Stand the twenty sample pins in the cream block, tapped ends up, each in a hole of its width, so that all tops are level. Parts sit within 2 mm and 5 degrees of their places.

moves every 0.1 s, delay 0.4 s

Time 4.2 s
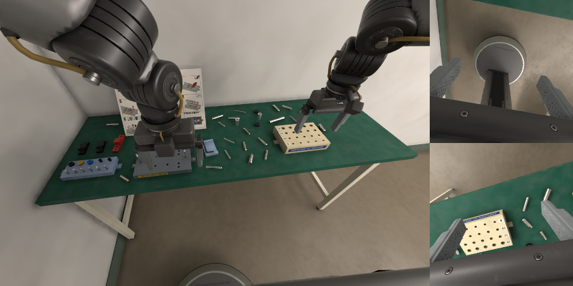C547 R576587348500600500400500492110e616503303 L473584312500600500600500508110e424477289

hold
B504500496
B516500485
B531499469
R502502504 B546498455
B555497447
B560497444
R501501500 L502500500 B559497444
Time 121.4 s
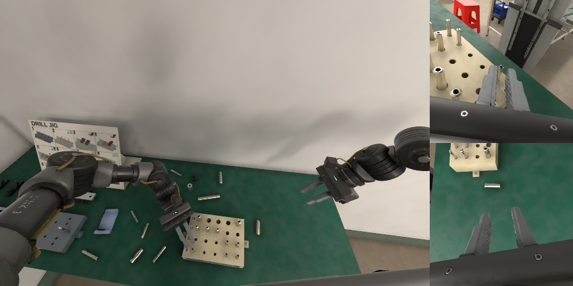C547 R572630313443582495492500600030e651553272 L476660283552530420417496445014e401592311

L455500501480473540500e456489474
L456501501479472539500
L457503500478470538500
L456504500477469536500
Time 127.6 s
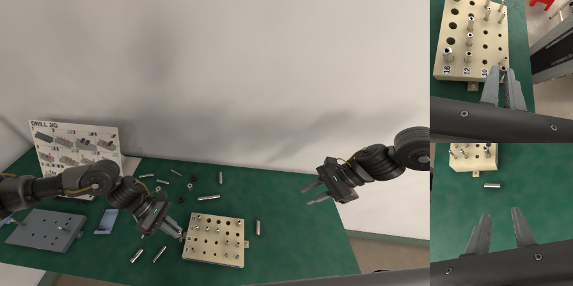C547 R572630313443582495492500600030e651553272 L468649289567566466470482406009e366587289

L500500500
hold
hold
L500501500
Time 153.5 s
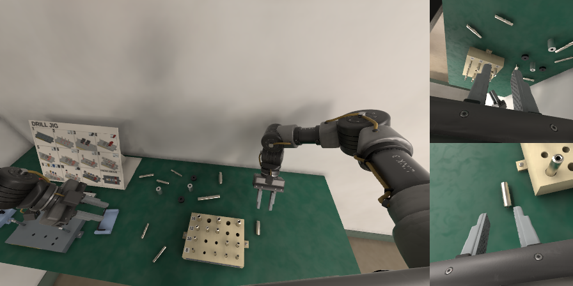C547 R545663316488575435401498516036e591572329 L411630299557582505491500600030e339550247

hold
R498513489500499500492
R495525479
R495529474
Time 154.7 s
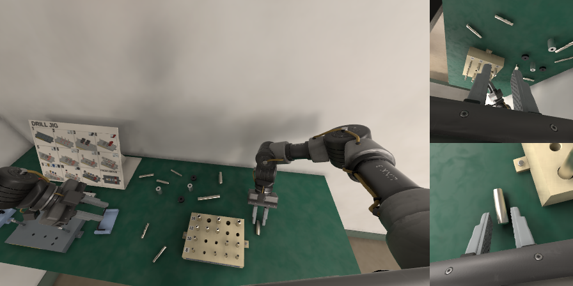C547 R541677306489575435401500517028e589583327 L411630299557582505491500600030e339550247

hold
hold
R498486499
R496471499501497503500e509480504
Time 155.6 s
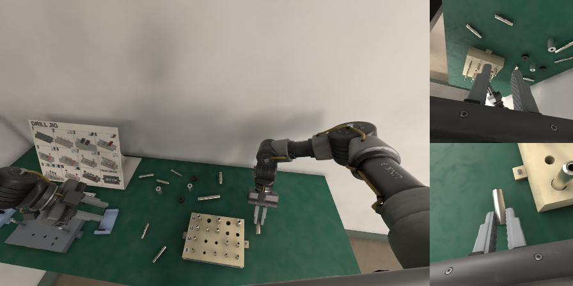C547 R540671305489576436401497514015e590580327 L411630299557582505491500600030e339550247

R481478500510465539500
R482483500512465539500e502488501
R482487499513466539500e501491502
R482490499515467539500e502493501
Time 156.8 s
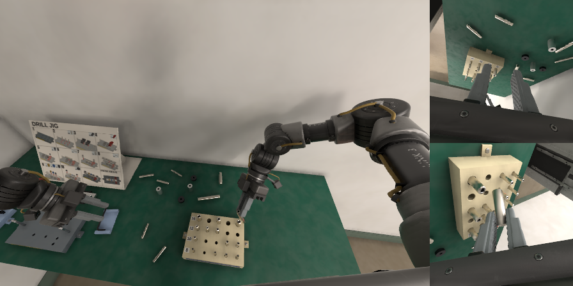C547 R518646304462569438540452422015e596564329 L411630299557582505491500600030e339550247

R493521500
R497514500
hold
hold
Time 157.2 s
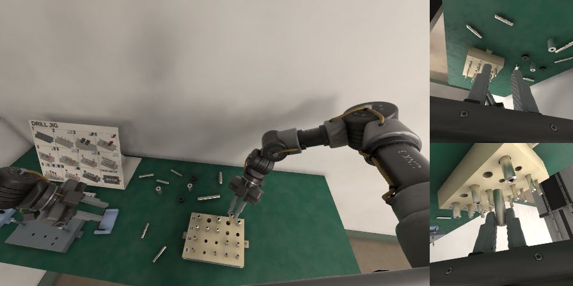C547 R512652304455566440578496438015e594567330 L411630299557582505491500600030e339550247

R501500499
hold
hold
hold
R500502500
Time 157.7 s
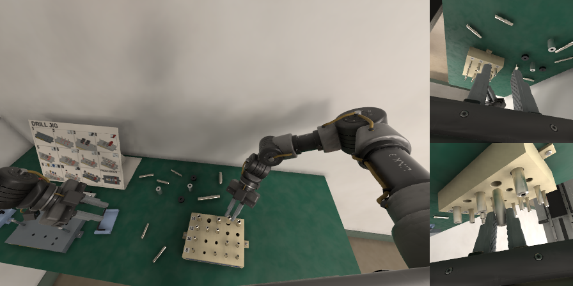C547 R510657304454565440579500439015e591571330 L411630299557582505491500600030e339550247

R500504500
R500505500
R500505500
R500505500
R500506500
R500506500
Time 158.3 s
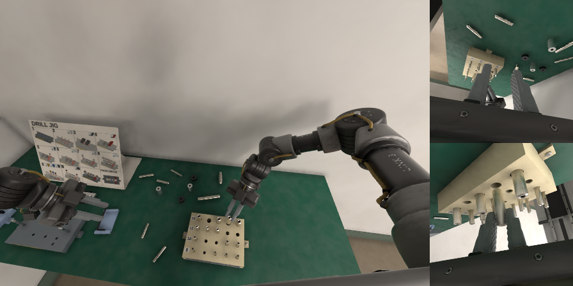C547 R510657304454566440579500439015e591572330 L411630299557582505491500600030e339550247

R500505500
R500505500
R500505500
R500506500
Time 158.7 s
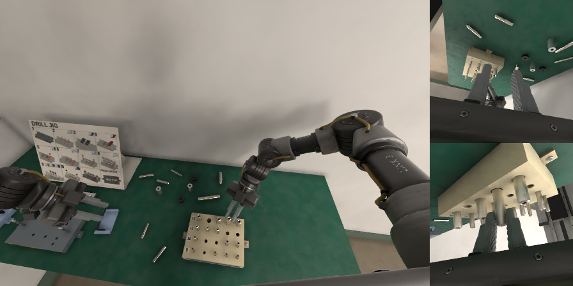C547 R510659304454565440579499439015e590573330 L411630299557582505491500600030e339550247

R500505500
R500505500
R500505500
hold
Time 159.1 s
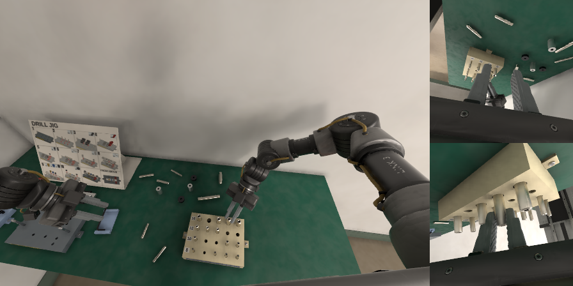C547 R510662304454565440579500439015e590575329 L411630299557582505491500600030e339550247

hold
R501501500501500500500
hold
hold
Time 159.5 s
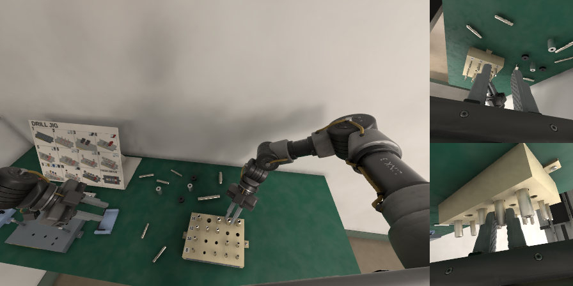C547 R510664304454565440579499439015e589576329 L411630299557582505491500600030e339550247

R500501500500500500510
R500501500500500500507
hold
hold
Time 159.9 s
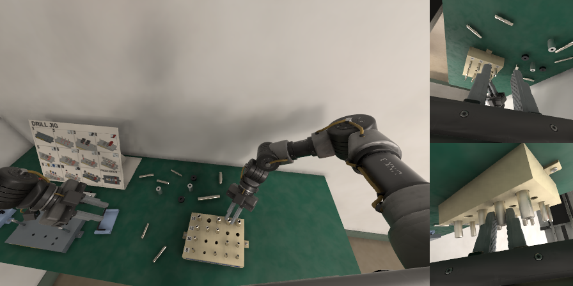C547 R510664304454566440579500439015e589576329 L411630299557582505491500600030e339550247

R502494502 L504503506
R504485505 L510508516
R509478508503498502500 L518514530501503503500
R515476508507494506500 L525520541503506507500
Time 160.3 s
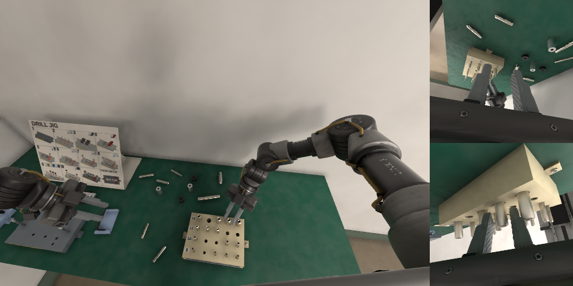C547 R510665304454565440579500439022e589576329 L411630299557582505491500600030e339550247

R523475506515488513500 L529524549505510512500e530496578
R529476505524480520500 L530525550506513515500e541494581
R533478505531474524508 L529525551507516518500
R533481504534471525500 L528525550507517519500
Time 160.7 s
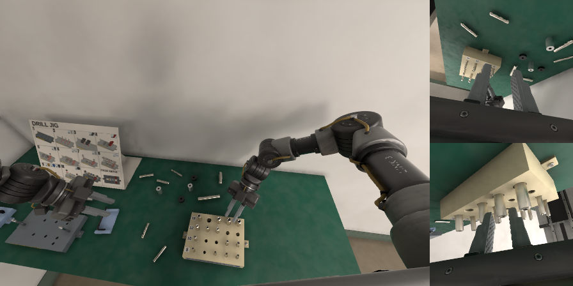C547 R512660306454566441580502440022e592573330 L414633305556583505492500600030e341550256

R534483503535469524500e543481476 L528525551506518520500
R533485503536469522500 L527525551504518520500
R534486503536469519500 L528524550503518519500
R535486504536468517500e541492467 L528524551502517518500
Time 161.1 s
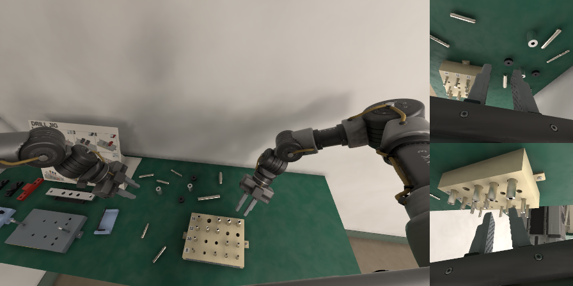C547 R522650308451571449587536466022e604561326 L425642324541591502510493599030e356549287

R536487503537466515500 L527523549501515515500
R537487503538466513500 L525521545501511511500
R538486503538466512500 L521517537501506507500
R539485503537466510500e537496451 L515512527
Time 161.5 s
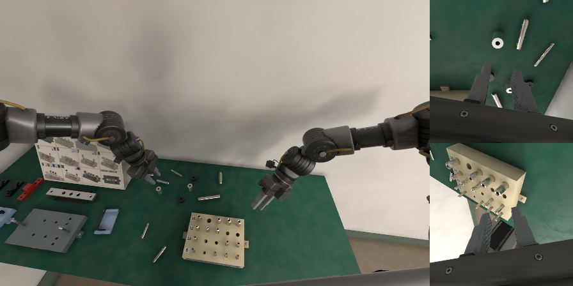C547 R535644310446577464573563526030e621554315 L436653344517599500536494593030e384550313

R542484503536467507500e535499446 L509507517501501501500
R544483502534470505500e532498443 L503503508
R539484502526477503500
R530487501514487501500
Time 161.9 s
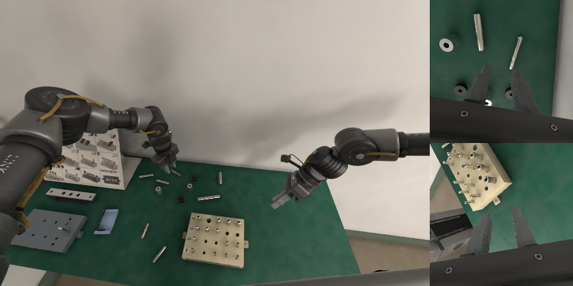C547 R550639311444580480536546581030e637551299 L446661362501600499551500586030e413556324

R518491501505494500500
R508496502
R501499501
hold
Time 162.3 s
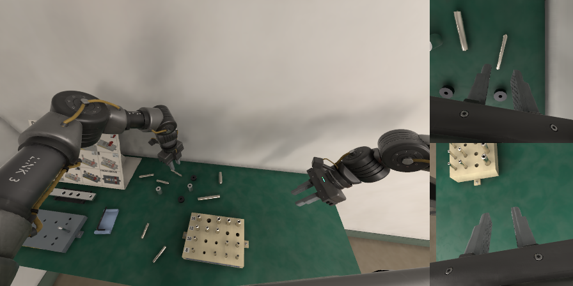C547 R567632312442582494497505600030e649551278 L449663367500600500552500585030e420558325

hold
L500516499500499500490
L499533498
L499540498
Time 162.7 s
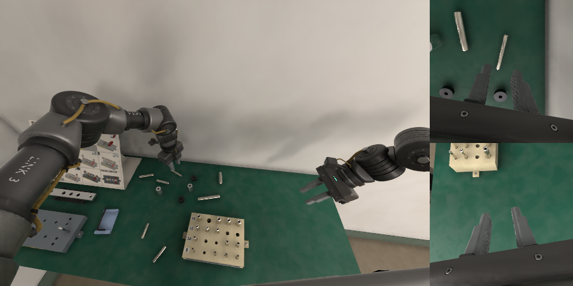C547 R572630313443582495492500600030e651550273 L449663367500600500552500585030e420558325

L500533500500500500500
R500500500 L500523500
L500514499
L500506500
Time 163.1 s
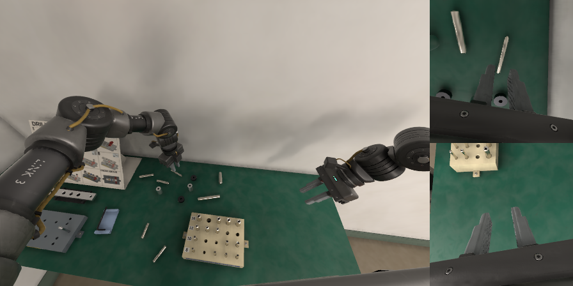C547 R572630313443582495492500600030e651550274 L449669367500600500551500586020e421563325

L500503500500500500480
hold
hold
hold
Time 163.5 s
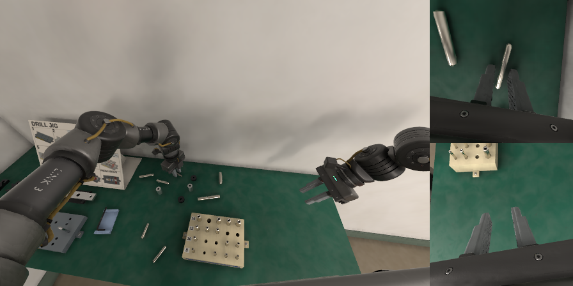C547 R572630313443582495492500600030e651550273 L449679366500600500551500586020e425571323

hold
hold
hold
hold
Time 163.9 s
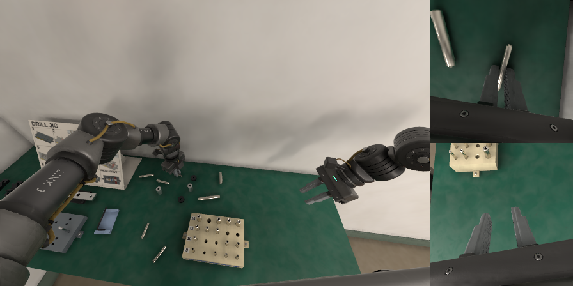C547 R572630313443582495492500600030e651550273 L449680366500600500551500586007e425572323

L502489497500496500500
L504480494500490500500
L506476490500477500500
L508483485500465500500
L509491484500458500500
L509499485500457500500
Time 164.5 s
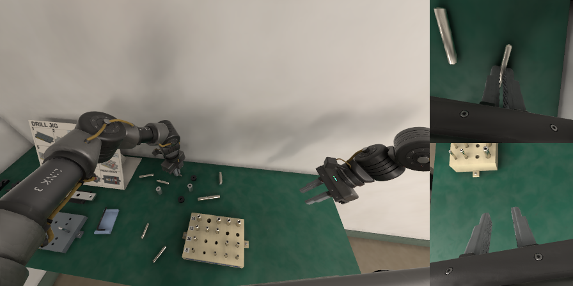C547 R572630313443582495492500600030e651550273 L449678366500600500548500588007e425571323

L509508486500459500500
L508514488500464500500
L505519490499477500500
L503518495500489500500
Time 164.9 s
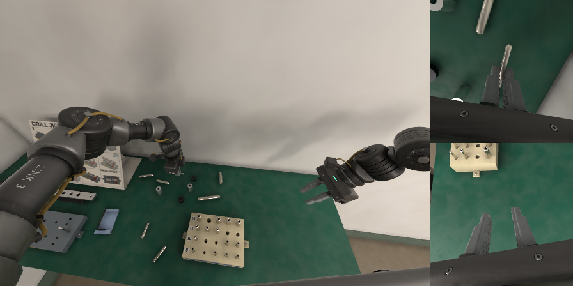C547 R572630313443582495492500600030e651550274 L452672361500600500511500599007e418567324

L501513498
L501508499
hold
hold
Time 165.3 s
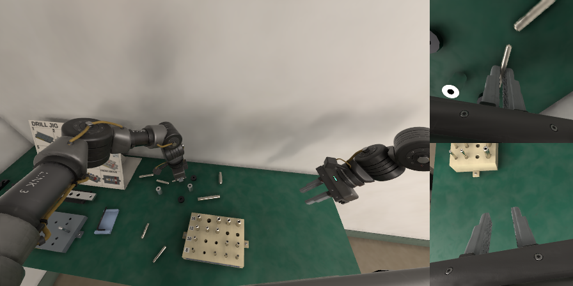C547 R572630313443582495492500600030e651550273 L455677356500600499463500593007e417574322

hold
L500500500500500500510
L500500500500500500507
hold
hold
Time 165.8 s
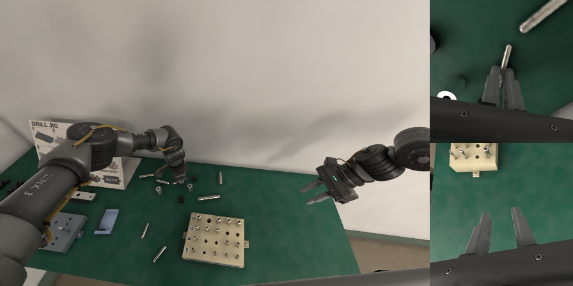C547 R572630313443582495492500600030e651550273 L456680356500600500461500592007e418577321

L499494500
L499483500
L498474499501500497500
L495471498503500493500
